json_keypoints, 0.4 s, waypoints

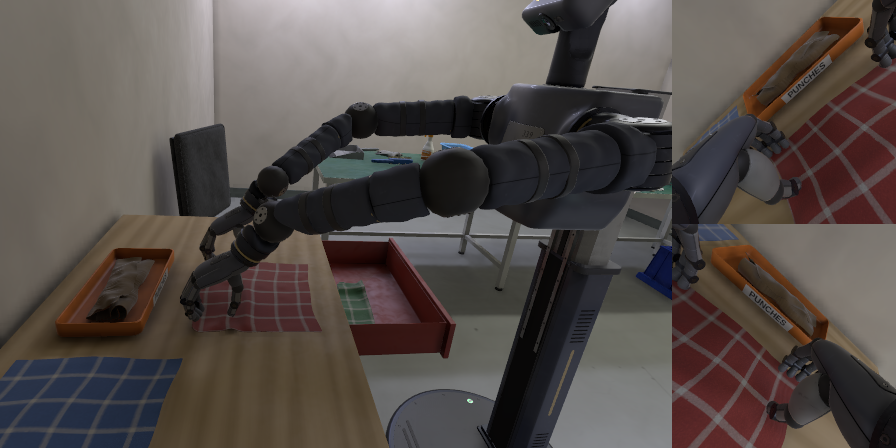R 723 -124 828, 1 0 -100, 100 10 1, 44, tips 15 18 125, 21 76 126, 4 77 125, -12 77 122, -27 79 110. L 726 83 829, 1 0 -100, -99 11 -1, 44, tips 15 -17 125, 21 -76 125, 4 -76 125, -13 -77 122, -27 -79 109. Base. Camera 650 769 1279, -19 -91 -36, -98 17 9
{"right": {"points": [722.0, -123.7, 948.4, 691.3, -126.7, 828.0, 755.0, -120.5, 828.7], "thumb": [15.3, 17.5, 124.7], "index": [21.3, 76.3, 125.8], "middle": [4.0, 76.7, 125.1], "ring": [-12.3, 76.8, 121.6], "little": [-27.0, 78.7, 109.6]}, "left": {"points": [724.9, 83.5, 949.4, 694.3, 86.9, 829.1, 757.7, 79.8, 829.7], "thumb": [15.1, -17.5, 124.6], "index": [20.8, -76.3, 125.2], "middle": [4.0, -76.3, 125.1], "ring": [-12.7, -76.7, 121.7], "little": [-27.1, -78.9, 109.2]}, "base": [0.0, 0.0, 0.000]}

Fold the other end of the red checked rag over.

{"right": {"points": [692.1, -126.5, 952.7, 661.4, -129.4, 832.5, 724.9, -123.3, 833.0], "thumb": [15.2, 17.6, 124.7], "index": [21.3, 76.6, 126.1], "middle": [4.0, 76.1, 125.3], "ring": [-12.4, 76.4, 121.5]}, "left": {"points": [696.1, 87.2, 952.5, 665.1, 90.6, 832.3, 729.0, 83.4, 832.8], "index": [21.0, -76.5, 125.9], "middle": [4.0, -76.8, 125.2], "ring": [-12.2, -77.3, 121.8], "little": [-27.0, -79.1, 109.2]}, "base": [0.1, 0.0, 0.000]}
